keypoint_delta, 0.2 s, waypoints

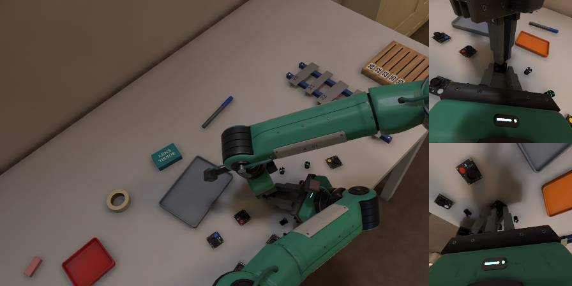R 13 834 427, 23 97 8, -33 0 94, 13. L 38 854 415, -77 46 43, 49 0 87, 31. Camera 870, -11 82 56, 99 13 0

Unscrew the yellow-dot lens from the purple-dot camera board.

R507500489497500531480500510 L500500500495500491505499508
